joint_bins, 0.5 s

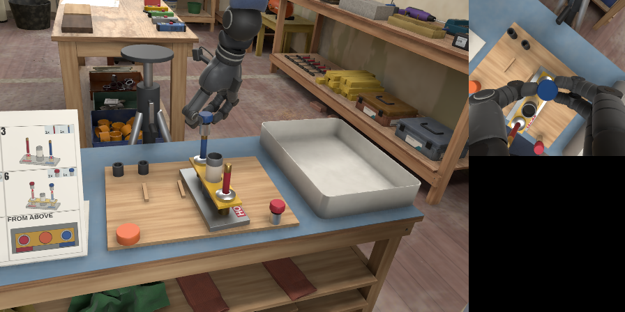R joints 109 23 -119 106 -58 -8 -114, 822 -41 182, 32 6 -94, 25 -97 2, 24, tips 0 -25 158, 15 21 159, -15 22 160. Torso joints 641. Camera 131 467 582, 65 -58 -50, -62 -78 9

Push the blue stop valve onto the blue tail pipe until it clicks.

125 128 127 127 130 126 127 15 128 128 128 128 128 128 128 128 128 128
